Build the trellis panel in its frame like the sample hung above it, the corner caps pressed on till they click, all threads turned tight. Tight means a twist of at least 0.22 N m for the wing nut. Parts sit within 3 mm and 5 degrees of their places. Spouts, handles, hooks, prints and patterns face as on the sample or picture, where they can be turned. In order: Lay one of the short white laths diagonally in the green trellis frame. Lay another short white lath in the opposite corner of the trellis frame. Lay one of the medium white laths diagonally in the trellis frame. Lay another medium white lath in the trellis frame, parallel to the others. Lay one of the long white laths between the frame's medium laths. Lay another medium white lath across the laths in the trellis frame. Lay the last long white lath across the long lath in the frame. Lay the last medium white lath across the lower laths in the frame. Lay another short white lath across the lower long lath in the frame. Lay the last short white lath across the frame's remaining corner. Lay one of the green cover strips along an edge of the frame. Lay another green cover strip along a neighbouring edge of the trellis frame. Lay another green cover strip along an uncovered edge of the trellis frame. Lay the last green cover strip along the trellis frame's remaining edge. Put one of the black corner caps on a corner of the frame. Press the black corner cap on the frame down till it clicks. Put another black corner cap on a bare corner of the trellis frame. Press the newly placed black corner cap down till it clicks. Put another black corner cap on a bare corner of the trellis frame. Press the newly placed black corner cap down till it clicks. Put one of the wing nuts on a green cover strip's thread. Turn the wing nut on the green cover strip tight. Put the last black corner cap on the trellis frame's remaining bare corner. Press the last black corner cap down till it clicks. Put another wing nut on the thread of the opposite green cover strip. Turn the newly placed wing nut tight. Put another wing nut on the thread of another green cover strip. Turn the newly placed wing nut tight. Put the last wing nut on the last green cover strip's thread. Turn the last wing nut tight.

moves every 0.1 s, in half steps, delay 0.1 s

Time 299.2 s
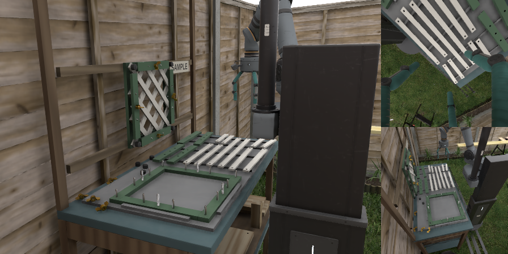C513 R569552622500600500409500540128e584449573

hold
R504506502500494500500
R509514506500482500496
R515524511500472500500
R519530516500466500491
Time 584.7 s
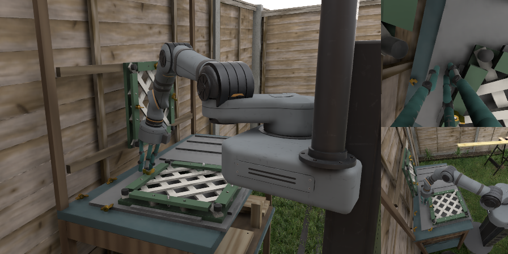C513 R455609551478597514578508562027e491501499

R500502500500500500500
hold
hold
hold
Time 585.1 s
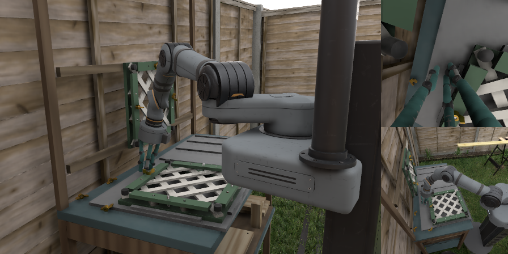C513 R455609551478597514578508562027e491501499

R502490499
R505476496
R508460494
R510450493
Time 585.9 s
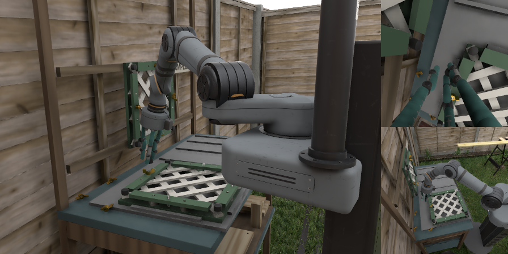C513 R458594549478597515577508564027e494490495

R530480493504472492500
R531494495506466491500
R531500495505464489500
R531500495505464489500
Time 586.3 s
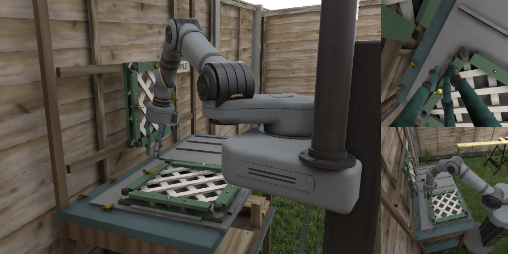C513 R465590548481597514560500580027e497484493

R529500496506466491500
R531500495505466489500
R531500495505464489500
R530500498505464489500
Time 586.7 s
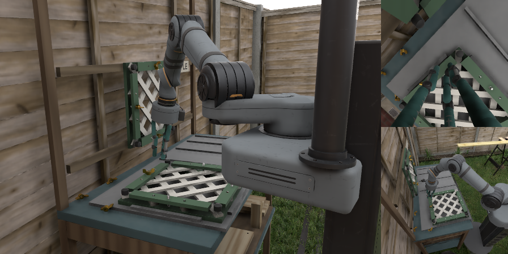C513 R471590547485598513536493593027e499482493

R530500498503464490500
R531500495503464490500
R531500495503466490500
R530500493503464490500
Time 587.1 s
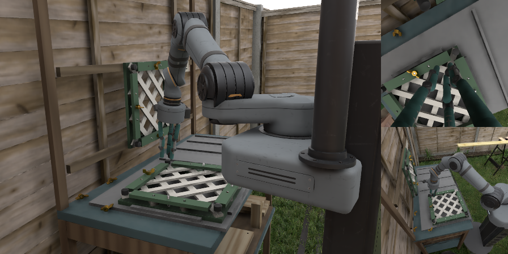C513 R478590546488599512509489599027e501480493

R528500494503464490500
R529502496501464492500e512496496
R532500496501464492500e513498498
R531500495501464492500
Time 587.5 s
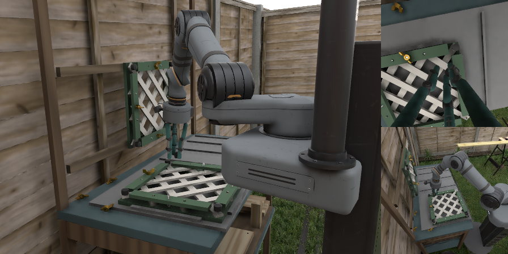C513 R486590545492599511477487596027e504479493

R529500496500466490500
R529500496500466490500
R531500495500464490500
R531500495501464492500
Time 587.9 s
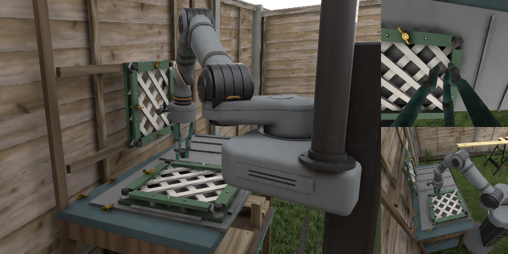C513 R492590544496599511454489588027e506478493

R531500495500464493500
R529500496499464491500
R529500496499464491500
R529500496499464491500
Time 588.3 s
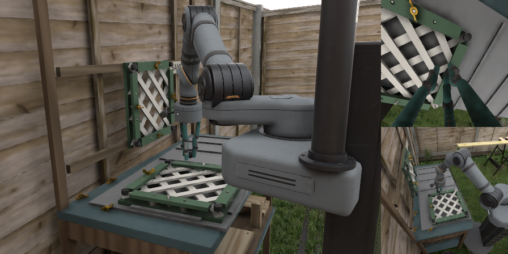C513 R498590543499600510430492571027e508476494

R530500493499464491500
R531500495499464491500
R531500495499464491500
R529500496497464492500
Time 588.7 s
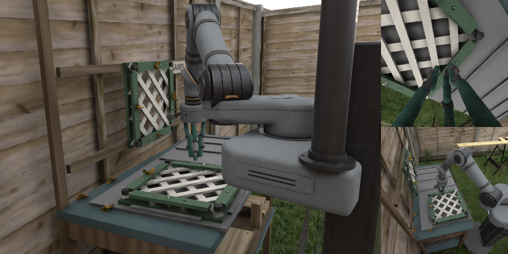C513 R505590541503600509413498549027e510474494

R531500495497464492500
R529500496497464492500
R531500495497464492500
R529500496497464492500
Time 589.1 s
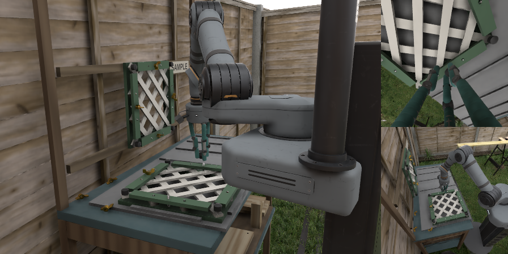C513 R512590540506599508403504523027e513473495

R531500495496466491500
R531500495496466491500
R529500496494464492500
R529498496494464492500
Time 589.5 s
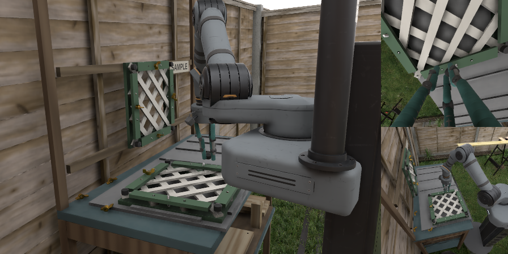C513 R518590539510599508401510496027e515472496

R529498496495464494500
R530500493495464494500
R531500495494464492500
R531500495494464492500
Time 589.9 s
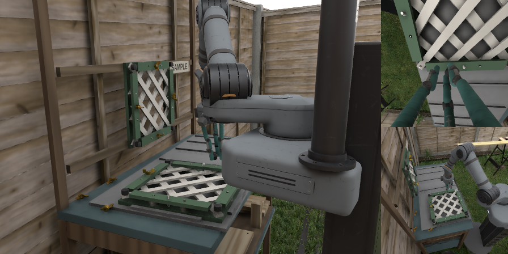C513 R525590538513599507406514468027e518470497

R529500496493466493500e510500500
R529500496493466493500
R531500495494464492500
R531500495494464492500
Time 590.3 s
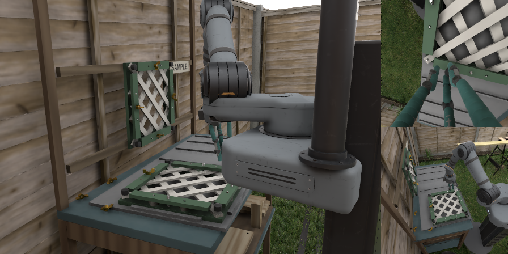C513 R532590537516599506420517443027e521470498

R531500495493466493500
R529500496490464493500
R529500496490464493500
R529498496493466493500
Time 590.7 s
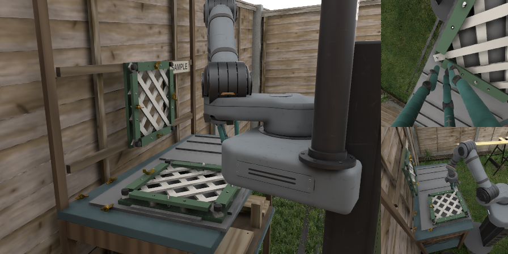C513 R538590536520598505440516422027e523469499

R529498496493466493500
R531500495491464494500
R531500495490464493500
R531502495490466493500
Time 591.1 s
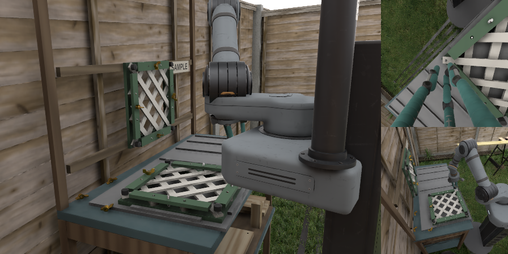C513 R545590535523597504464513408027e526468500

R524510495491472494500
R518518497493478497500
R509520499496488498500
R504516499
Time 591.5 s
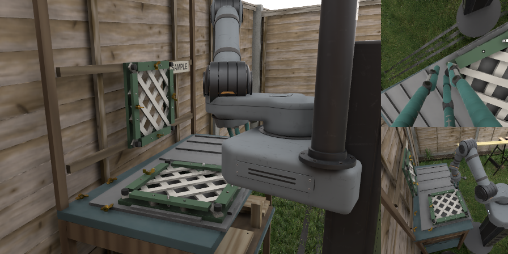C513 R550592534526597503483508402027e529469503

R500510500
hold
hold
hold
R500508500
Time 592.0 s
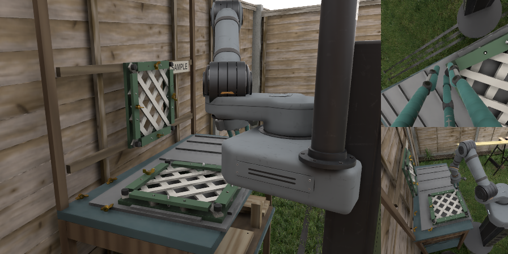C513 R550594534526596503484508402027e529471504

R500518500
R500518500
R500514500
R499514498
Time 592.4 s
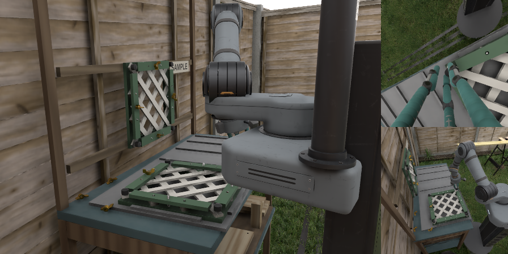C513 R550597535526597503484508402027e529473505

R500512500
R500506500
R500502500
hold
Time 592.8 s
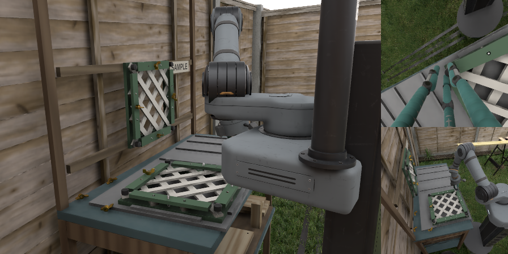C513 R550599534526596503484508402027e529475506

hold
R500500500500498500510
R500500500500498500508
hold
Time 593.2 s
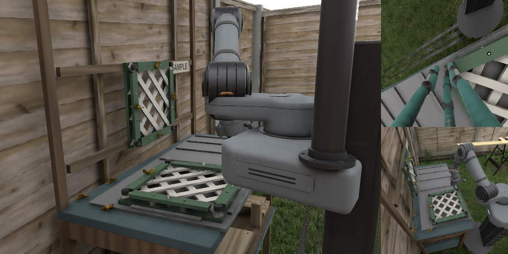C513 R550599534526597503484508402031e529475506

hold
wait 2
R497488500
R497476500501504502500
R497474500504514505500
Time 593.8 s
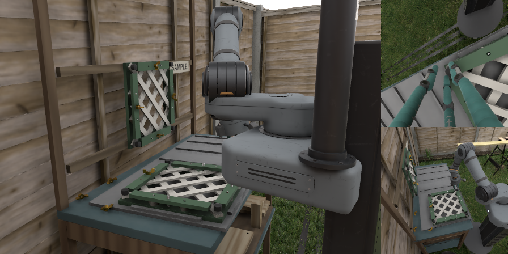C513 R550599534526597504485508402035e529475505

R498480497505524506497
R497490500506532508500
R497498500505534511494
R497500500505534511500
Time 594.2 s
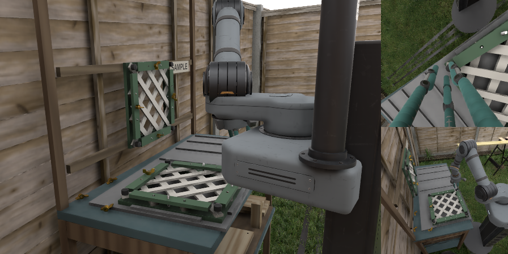C513 R549594534522597503468510406032e530470504

R499500498505534511496
R498500497505534511500
R496500498505534511495
R497500500503536510500
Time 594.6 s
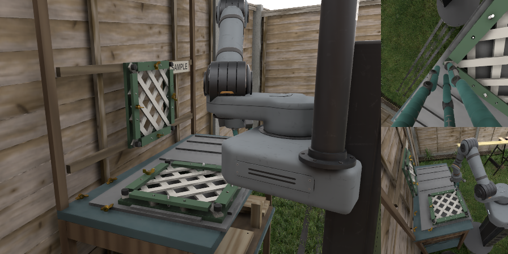C513 R549594534515599502444511418025e533469504

R499500498503536510496
R497500500503534510500
R498500497500534510497
R498500497500536510500
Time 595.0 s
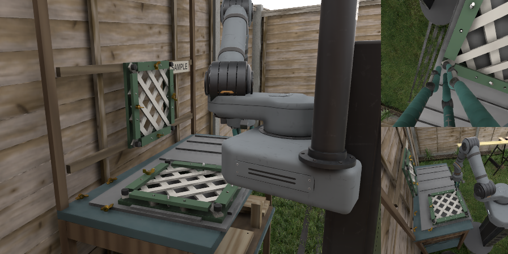C513 R548594534508600502423507437017e537468505

R497502500500534510495e513506498
R499506498500526507500
R499508498501518504500
hold
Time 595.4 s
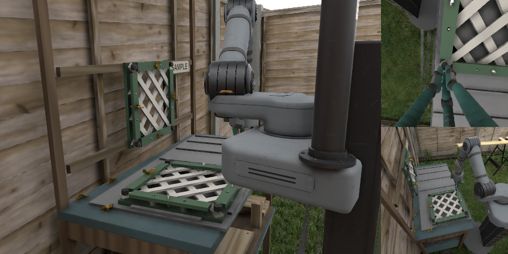C513 R548595533502600500410502457009e539469505

R500502500
hold
hold
hold
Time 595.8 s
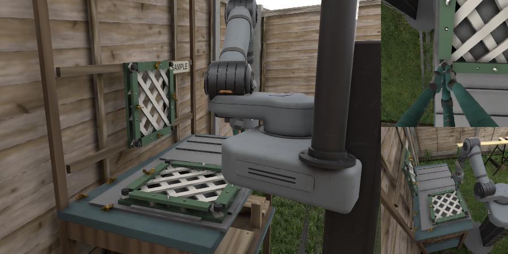C513 R548595533501600501408501461009e540470505

R498510501498502501500
R497518500
R499518498
R500516500
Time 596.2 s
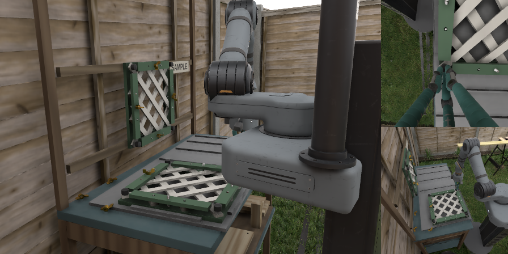C513 R547597533500600500408500461009e540471507

R500516500
R500524500
R500526500
R500530500
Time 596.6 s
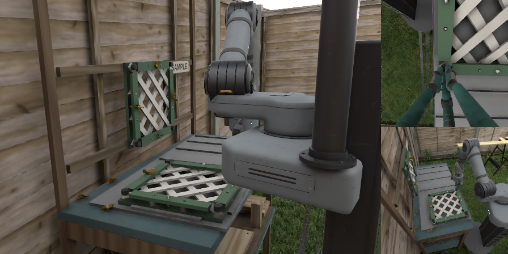C513 R547598533500600501408501461009e540472507

R500532500
hold
hold
R500524500
R500516500
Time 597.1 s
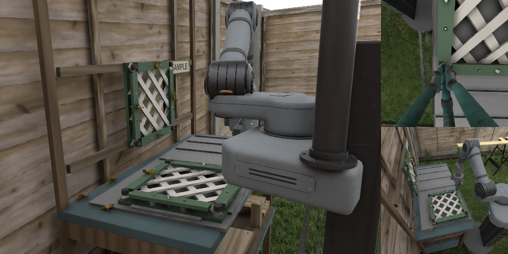C513 R547598533500600501408501461009e540472507

R500508500
R500500500
R502498499
R502496499500500500520
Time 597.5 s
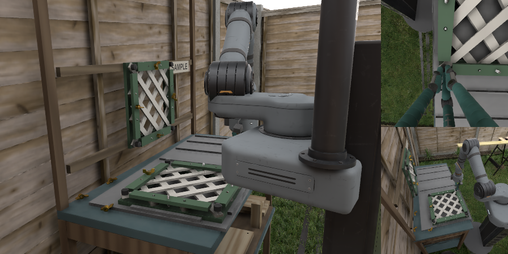C513 R547598533500600500408500461009e540472507

hold
hold
hold
hold
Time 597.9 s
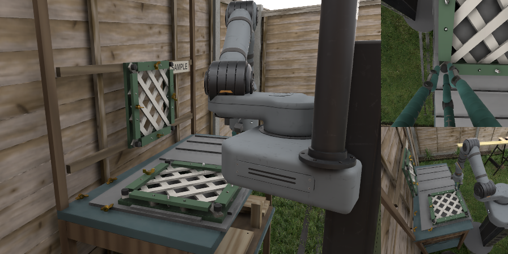C513 R547598533500600500408500461028e540472507

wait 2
R500504500
R498508501
R498508501
R500508500
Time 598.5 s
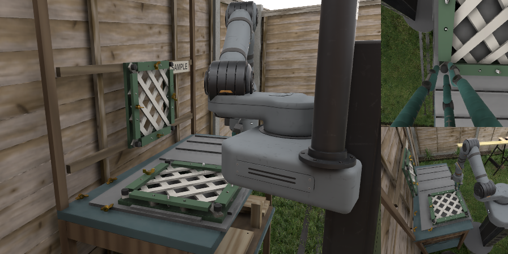C513 R547599533500600500408500461029e541472507

hold
hold
hold
R500502500500500500471
hold
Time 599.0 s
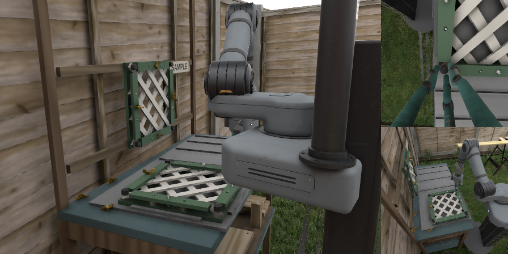C513 R547599533500600500408500461029e541473508

hold
hold
hold
hold
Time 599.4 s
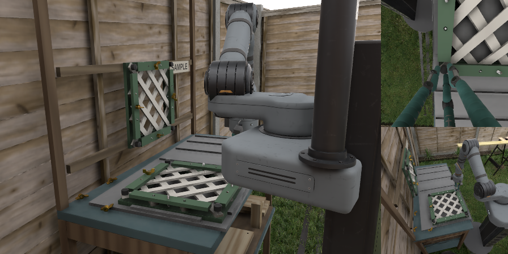C513 R547600533500600500408500461023e541473508

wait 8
R500500500
R500498500
hold
hold
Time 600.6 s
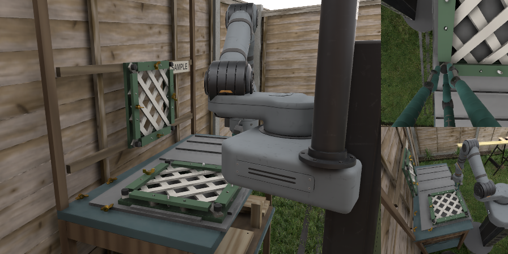C513 R547600533500600500408500461022e541473508

hold
hold
R499500498500500500510
R499502498500500500506
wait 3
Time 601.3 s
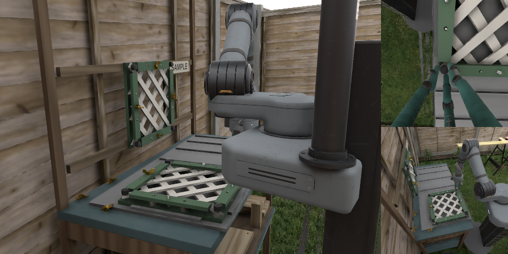C513 R547600533500600500408500461028e541473508

hold
R501492502
R501484502
R500476500
